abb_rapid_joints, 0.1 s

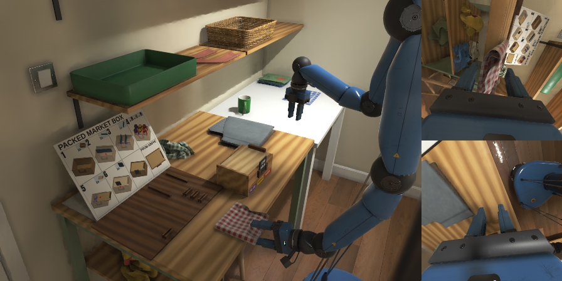R joints 16 4 105 0 -109 -90, 438 -319 206, 0 0 -100, -96 28 0, 30. L joints 1 -13 40 -1 48 -90, 363 216 2, 97 0 -26, 26 0 97, 62. Torso joints 837. Base. Camera 69 1012 815, 45 -75 -48, -86 -52 0
T_ROB_R: MoveAbsJ [16.2,3.6,105.4,0.2,-109.0,-90.0], vmax, fine, tool0;
T_ROB_R: g_MoveTo 29.5;
T_ROB_L: MoveAbsJ [0.6,-13.1,40.4,-0.8,47.6,-89.6], vmax, fine, tool0;
T_ROB_L: g_MoveTo 62.2;
Set_torso [836.7];
Set_base [0.0,0.0,0.0];

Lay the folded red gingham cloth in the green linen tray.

T_ROB_L: MoveAbsJ [0.3,-11.8,39.7,-0.4,47.1,-89.8], vmax, fine, tool0;
T_ROB_L: g_MoveTo 49.7;
Set_base [-0.1,-0.2,0.0];
